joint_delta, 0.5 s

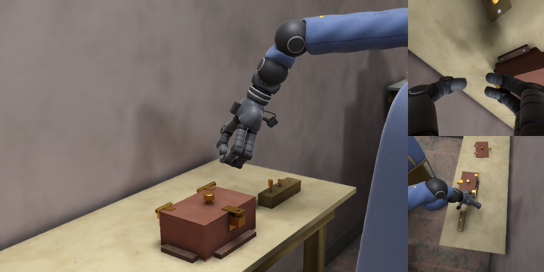R joints 108 20 -101 96 -55 12 -6, 813 165 136, 14 45 -88, -99 4 -14, 34, tips 0 -29 159, 15 27 160, -15 28 160. Torso joints 573. Base. Camera -451 552 562, 93 -25 -26, -26 -97 -2

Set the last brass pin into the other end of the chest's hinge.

R377592635474505628897501t500500500i500500500m500500500 T498 B500500500
